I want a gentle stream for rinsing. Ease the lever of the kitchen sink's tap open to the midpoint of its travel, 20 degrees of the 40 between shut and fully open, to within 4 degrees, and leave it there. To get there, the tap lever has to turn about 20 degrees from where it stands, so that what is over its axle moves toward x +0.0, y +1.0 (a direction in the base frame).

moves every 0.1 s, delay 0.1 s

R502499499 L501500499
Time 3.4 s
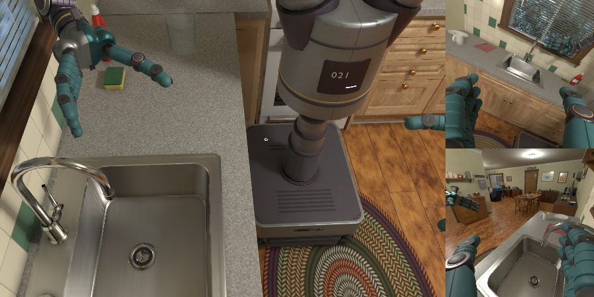C552 R439659408556521420418500442202t500381732i537616735m500616735r463616735e451549506 L619675369405529486475463589202t500620732i537383734m500383734r463383734e719561443

R500501499502502501500t500506500i500494500m500494500r500494500
R497505498505504503500t500511500i500489500m500489500r500489500
R496509497508506505500t500511500i500489500m500489500r500489500
R495511496510506505500t500509499i500489499m500489499r500489499 L502501498
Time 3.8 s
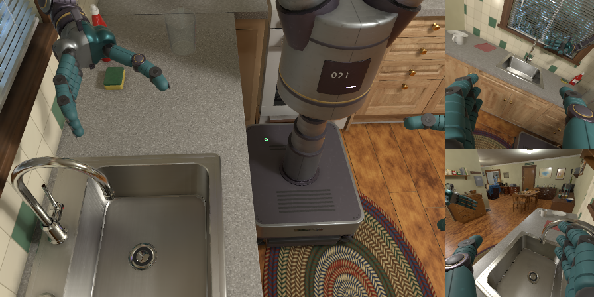C552 R438661408553526419416500445191t500389733i537608735m500608735r463608735e452547506 L619675369405529486475463589202t500620732i537383734m500383734r463383734e719561443

R493513496513506506500t500507499i500489499m500489499r500489499
R490516496515505506500t500506500i500489500m500489500r500489500
R489517495516504506500t500507500i500488500m500488500r500488500
R489519495517504506500t500508500i500487500m500487500r500487500
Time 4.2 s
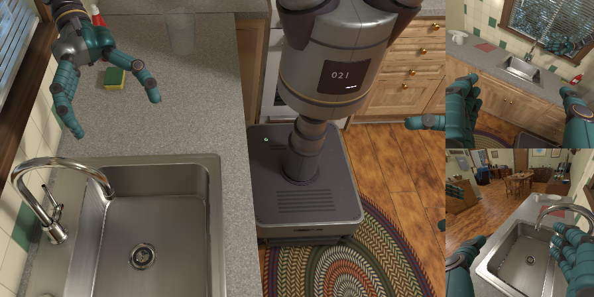C552 R433668407544544422412504453169t500397732i537594734m500594734r463594734e458541504 L619675369405529486475463589202t500620732i537383734m500383734r463383734e719561443

R488520494518504507500t500508500i500488500m500488500r500488500
R487521494519505508500t500509500i500488500m500488500r500488500
R486523494518506508500t500509499i500489500m500489500r500489500
R487523494517507509500t500510499i500495500m500495500r500495500
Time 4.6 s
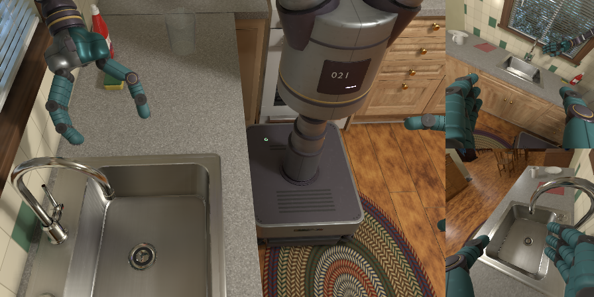C552 R427678405535566433409508460144t500407732i537579734m500579734r463579734e462536498 L619675369405529486475463589202t500620732i537383734m500383734r463383734e719561443

R487524494515509511500t500510500i500495500m500495500r500495500
R488524494512511512500t500511500
R489524494509512513500t500502500i500499500m500499500r500499500
R489524494508513514500t500505500i500496500m500496500r500496500
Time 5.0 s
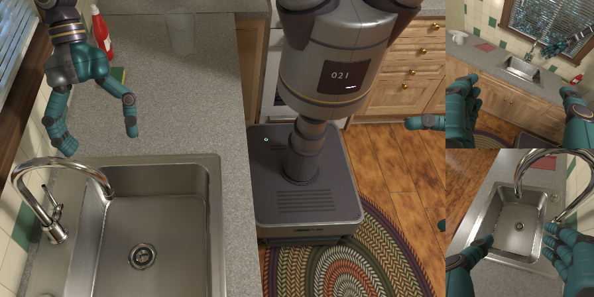C552 R420690403517581443403502474127t500418732i537573734m500573734r463573734e466534492 L619675369405529486475463589202t500620732i537383734m500383734r463383734e719561443

R489523494507514514500t500502500i500499500m500499500r500499500
R490522494505514514500t500502500
R491521495505513513500t500508500i500498500m500498500r500498500
R492520497506511511500t500504500i500501500m500501500r500501500 L501500499
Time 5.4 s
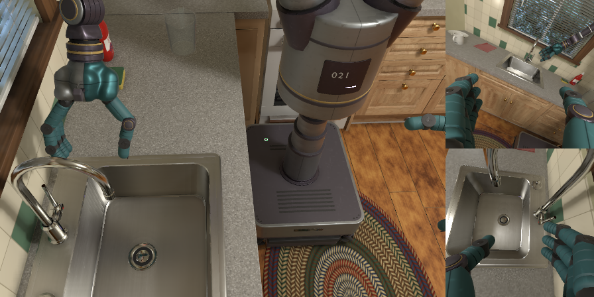C552 R414700401491586450401486493123t500420732i537572734m500572734r463572734e468533490 L619675369405529486475463589202t500620732i537383734m500383734r463383734e719561443

R493517495506510509500
R494515495506509508500
R493513495505507507500
R494510494503504505500
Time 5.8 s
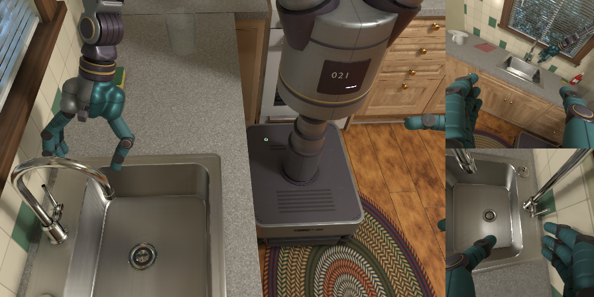C552 R409707400474588460404473506120t500424732i537572734m500572734r463572734e463538490 L619675369405529486475463589202t500620732i537383734m500383734r463383734e719561443

R495507495
R499503497
R501501499500500500500
hold
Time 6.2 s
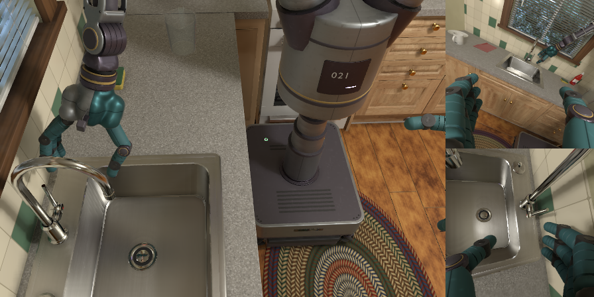C552 R407710399470588462405470507120t500424732i537572734m500572734r463572734e460542489 L619675369405529486475463589202t500620732i537383734m500383734r463383734e719561443

hold
R496504496
R490509492
R486513488
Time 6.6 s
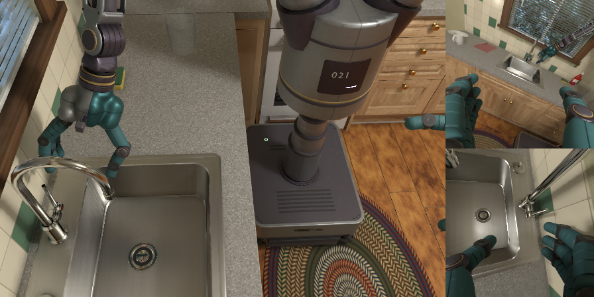C552 R405711398470588463405471508120t500424732i537572734m500572734r463572734e460542488 L619675369405529486475463589202t500620732i537383734m500383734r463383734e719561443

R485513486
R486512484
R488510483
R493507484e496515484
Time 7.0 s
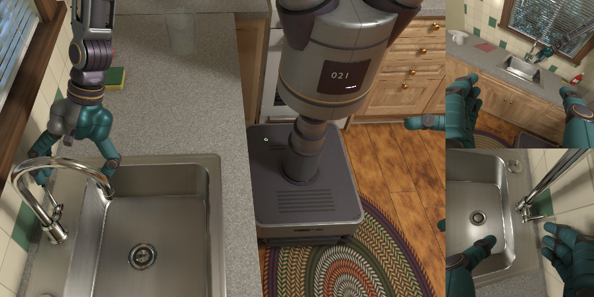C552 R398717392471588462404472507120t500424732i537572734m500572734r463572734e458548480 L619675369405529486475463589202t500620732i537383734m500383734r463383734e719561443

R497503485
R502501489
R505500492
R507500496
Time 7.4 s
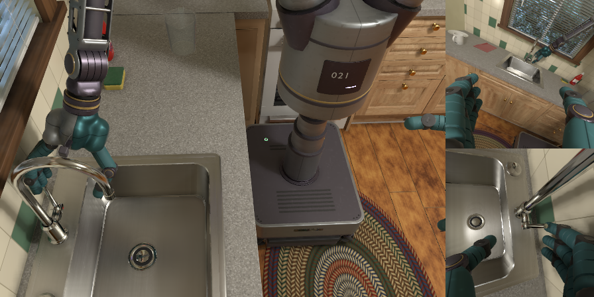C552 R397719387471588463405471507120t500424732i537572734m500572734r463572734e459551474 L619675369405529486475463589202t500620732i537383734m500383734r463383734e719561443

R509499498
R511500499
R512500499
R513500500500500500500
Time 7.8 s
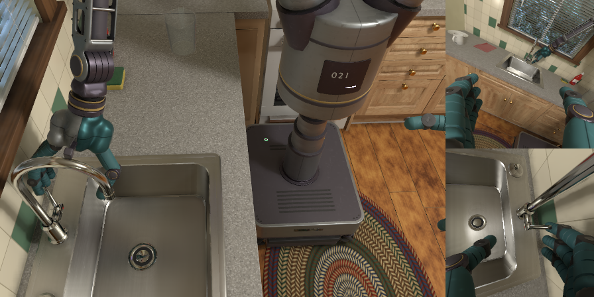C552 R400719386470588463405470508120t500424732i537576734m500572734r463572734e457552476 L619675369405529486475463589202t500620732i537383734m500383734r463383734e719561443

R514500500i500495500
R515499499i500491500
R514499499i500488500
R512500499i500486500
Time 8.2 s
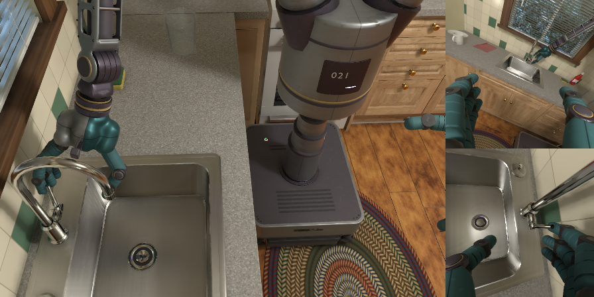C552 R404719387469588463405470508120t500424732i537581734m500572734r463572734e457551478 L619675369405529486475463589202t500620732i537383734m500383734r463383734e719561443

R511500499i500485500
R510500499i500484500
Ri500483500
R506499498i500483500
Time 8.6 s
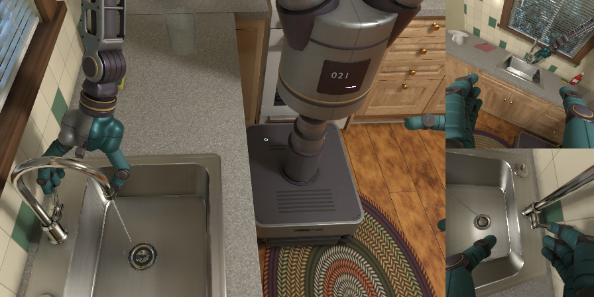C552 R406719387470588463405471508120t500424732i537578734m500572734r463572734e456551479 L619675369405529486475463589202t500620732i537383734m500383734r463383734e719561443

hold
Ri500485499
R506500498i500485499
hold
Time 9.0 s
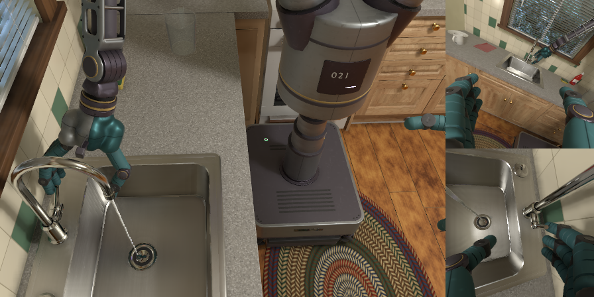C552 R406719387470588463405471509120t500424732i537573735m500572734r463572734e456551479 L619675369405529486475463589202t500620732i537383734m500383734r463383734e719561443

hold
hold
R504493502t500498500i500490500m500503500r500503500
R504486507t500492500i500497500m500509500r500509500
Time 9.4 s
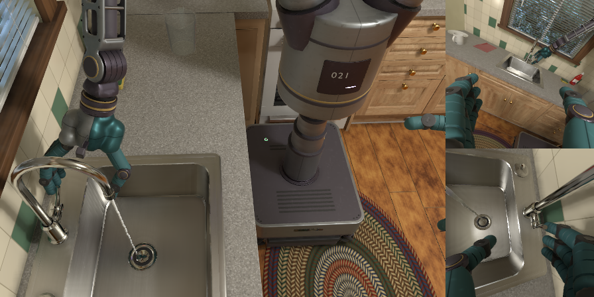C552 R407719387470588463405471509120t500424732i537572735m500572734r463572734e456551479 L619675369405529486475463589202t500620732i537383734m500383734r463383734e719561443

R505480513t500486500i500506501m500514500r500514500
R506479519t500484500i500513500m500517500r500517500
R507480525t500484500i500526500m500518500r500518500
R510482529t500480500i500527499m500516500r500516500
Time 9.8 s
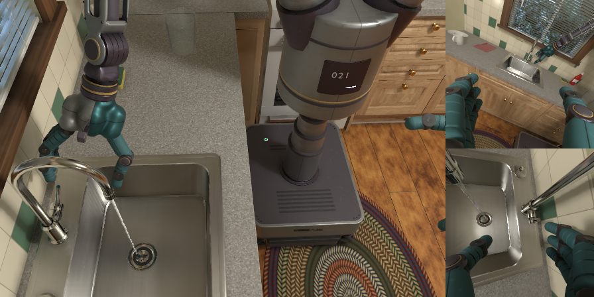C552 R408710393469587462405470508149t500411732i537578735m500588735r463588735e460544483 L619675369405529486475463589202t500620732i537383734m500383734r463383734e719561443

R512484532t500483500i500527499m500513500r500513500
R513486532t500481500i500520500m500516500r500516500
R513489531t500487501i500516500m500516500r500516500
R513492528i500508500
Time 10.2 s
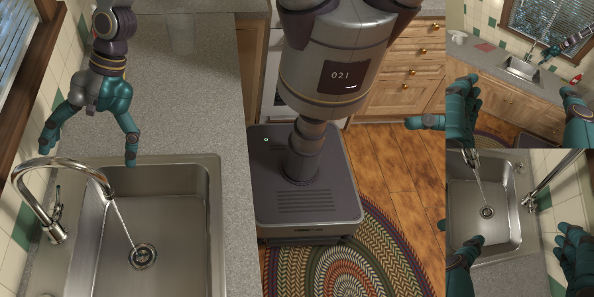C552 R412703406469587462405469508191t500389732i537611735m500609735r463609735e464535494 L619675369405529486476463589202t500620732i537383734m500383734r463383734e719561443

R512494523
R509496517t500495499
R506499510t500497499
R503500503t500497499
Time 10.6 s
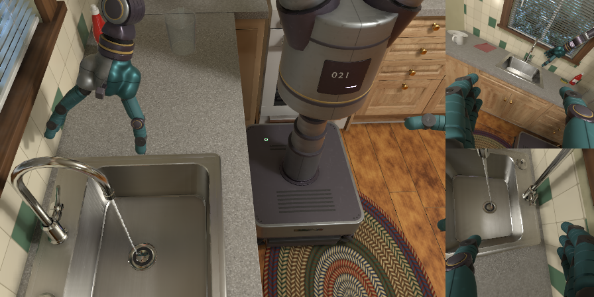C552 R416700415469587462405470508202t500382733i537616735m500617735r463617735e467530502 L619675369405529486475463589202t500620732i537383734m500383734r463383734e719561443

hold
hold
hold
hold
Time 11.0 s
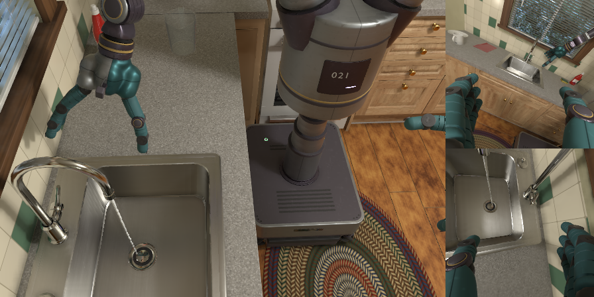C552 R416700416470588462405470508202t500380732i537616735m500617735r463617735e468530502 L619675369405529486475463589202t500620732i537383734m500383734r463383734e719561443

R503499499
hold
R503499499
hold
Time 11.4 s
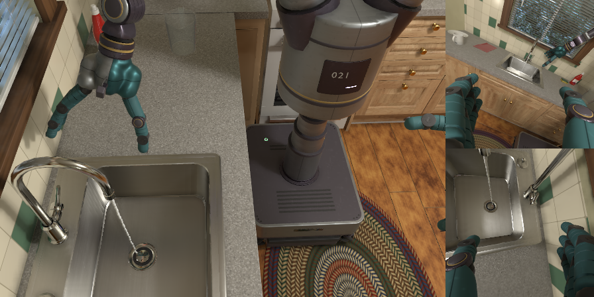C552 R416700416470588463405470508202t500380732i537616735m500617735r463617735e468529502 L619675369405529486475463589202t500620732i537383734m500383734r463383734e719561443

hold
hold
hold
hold
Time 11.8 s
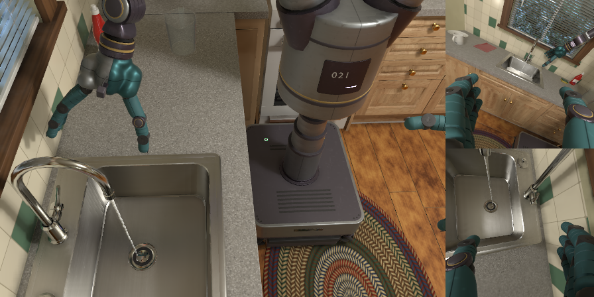C552 R417700416470588463405470508202t500380732i537616735m500617735r463617735e468529502 L619675369405529486475463589202t500620732i537383734m500383734r463383734e719561443

hold
hold
hold
hold
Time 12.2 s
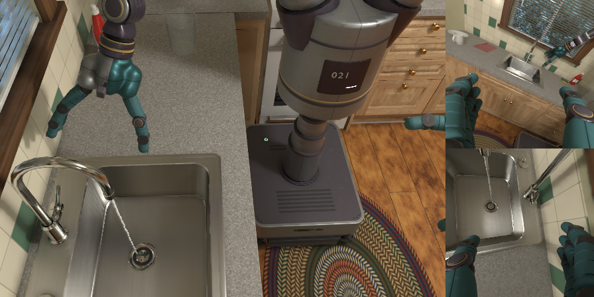C552 R417700416470588463405470508202t500380732i537616735m500617735r463617735e468529502 L619675369405529486475463589202t500620732i537383734m500383734r463383734e719561443

hold
hold
hold
hold
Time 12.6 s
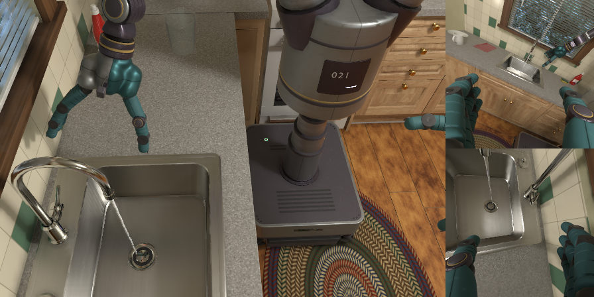C552 R417700416470588463405470508202t500380732i537616735m500617735r463617735e468529502 L619675369405529486475463589202t500620732i537383734m500383734r463383734e719561443

hold
hold
hold
hold
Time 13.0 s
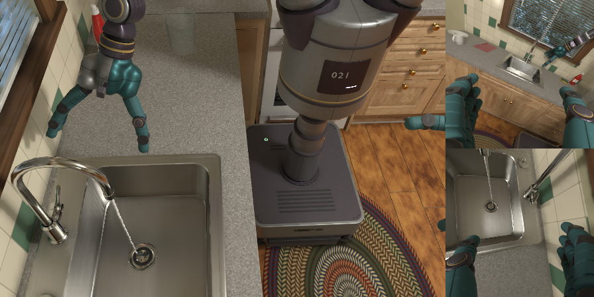C552 R417700416470588463405470508202t500380732i537616735m500617735r463617735e468529502 L619675369405529486475463589202t500620732i537383734m500383734r463383734e719561443

done
